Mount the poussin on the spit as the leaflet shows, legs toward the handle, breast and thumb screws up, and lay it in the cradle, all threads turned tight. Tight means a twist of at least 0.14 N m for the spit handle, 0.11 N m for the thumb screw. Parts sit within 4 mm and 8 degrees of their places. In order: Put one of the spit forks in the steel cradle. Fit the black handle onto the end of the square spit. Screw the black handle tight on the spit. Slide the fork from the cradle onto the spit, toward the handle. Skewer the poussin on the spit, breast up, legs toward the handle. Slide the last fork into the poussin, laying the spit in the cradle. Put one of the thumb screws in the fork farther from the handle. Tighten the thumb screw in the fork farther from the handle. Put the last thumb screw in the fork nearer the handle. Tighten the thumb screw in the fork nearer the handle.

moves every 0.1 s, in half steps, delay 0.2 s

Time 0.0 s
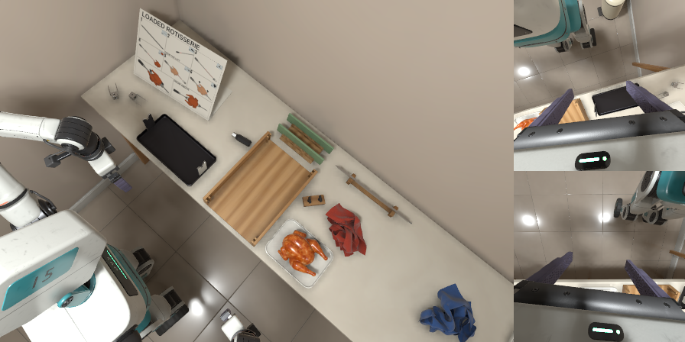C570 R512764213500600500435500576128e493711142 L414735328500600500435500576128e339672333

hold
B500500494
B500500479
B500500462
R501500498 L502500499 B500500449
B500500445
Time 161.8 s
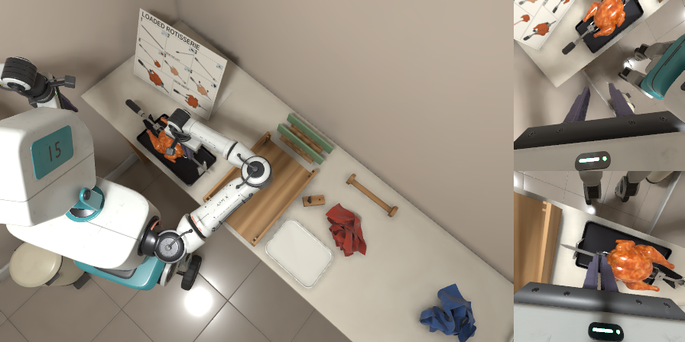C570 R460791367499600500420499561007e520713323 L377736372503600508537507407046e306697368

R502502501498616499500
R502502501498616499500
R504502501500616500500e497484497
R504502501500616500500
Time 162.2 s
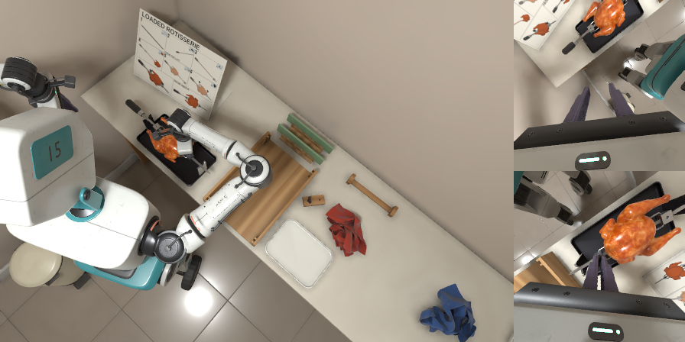C570 R460791367499600500496500600007e520711323 L377736372503600508537507407046e306698368

R502502501501612498500
R502502501499594498500
R502502499500570500500e494486498
R502502499500540500500
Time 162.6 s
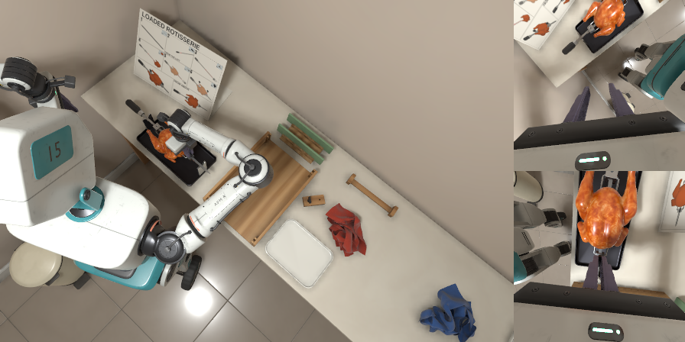C570 R460791367499600500573500569007e519708322 L377736372503600508537507407046e306697368

hold
hold
R500502500500500500528
hold
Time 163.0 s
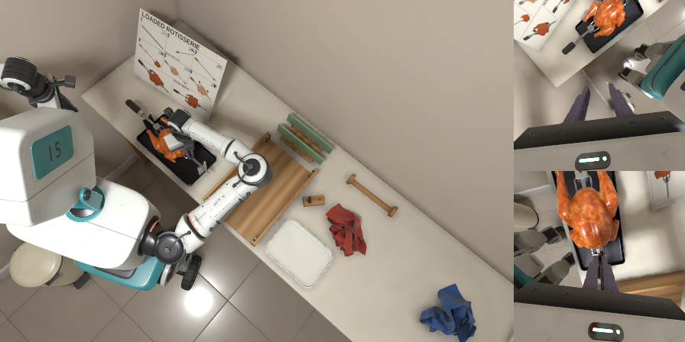C570 R460791367499600500587501548007e518706322 L377736372503600508537507407046e306698368

hold
hold
hold
hold
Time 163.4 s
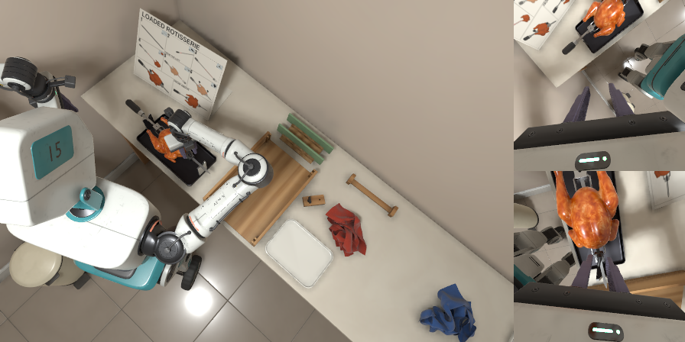C570 R460792367499600500588501548035e519706322 L378736372503600508537507407046e306698368

R500498500500494500500
R500498500500472500500
R500500500500446500500
R500500500501416498500
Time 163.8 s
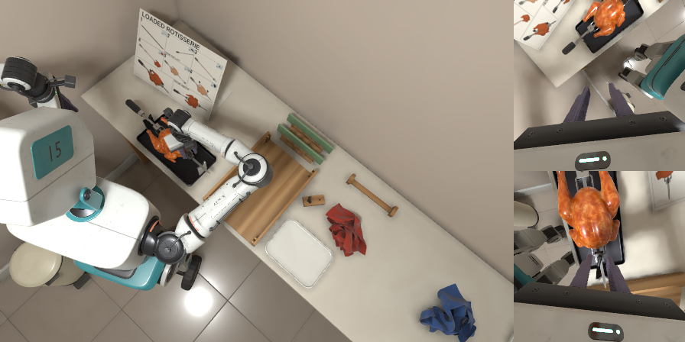C570 R460791367499600500585501552035e519706322 L377736372503600508537507407046e306697368

R500500500500394500500e504512501
R500500500500386500500
R502500501500384500500
R500500500502384501500e504512501
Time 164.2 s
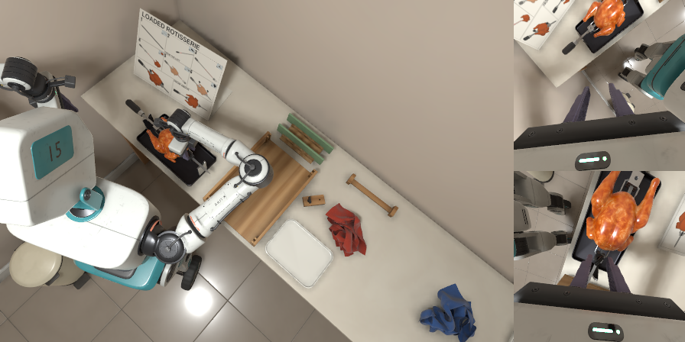C570 R460791367499600500533500594035e519709322 L377736372503600508537507407046e306698368

R500500500502384501500
R500500500500384500500
R500502500501384498500
R500500500500384500500e499508502
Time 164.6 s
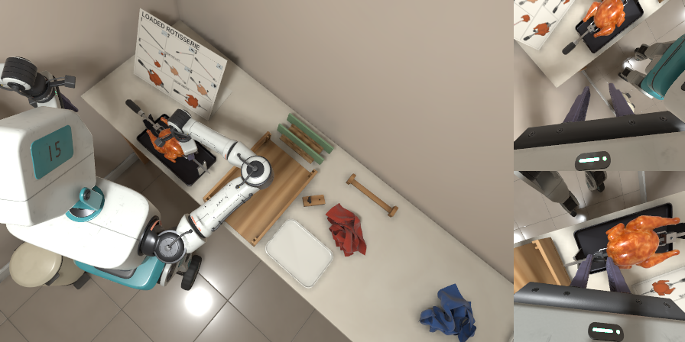C570 R460791367499600500448499585035e520712322 L377736372503600508537507407046e306697368

R500500500500384500500
R500500500500384500500
R500500500500388500500e502504501
R500500500502406501500
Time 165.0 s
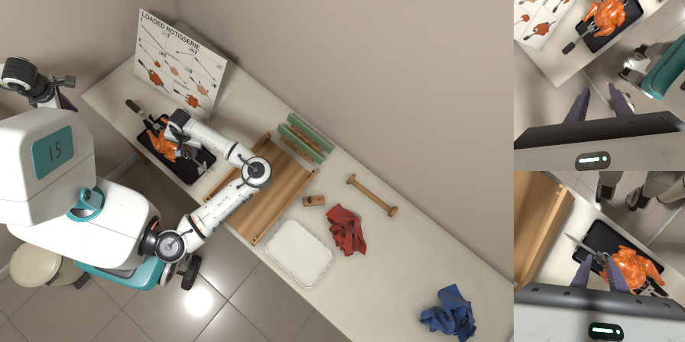C570 R460791367499600500401499514035e521715323 L377736372503600508537507407046e306698368

R500500500502430499465
R500500500501462498500
hold
hold
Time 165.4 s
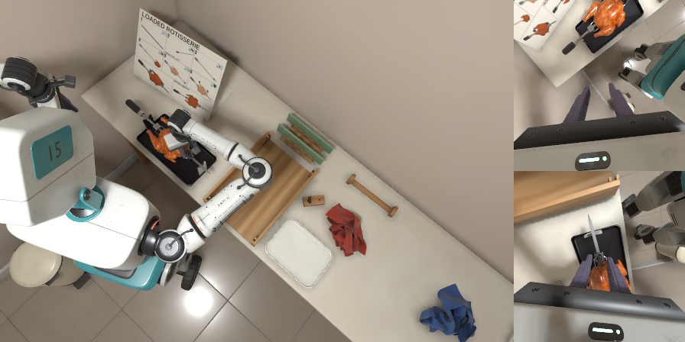C570 R461791367500600500412500453035e521716323 L378736372503600508537507407046e306697368

hold
hold
R500500500500504500500
R501500498500526500500
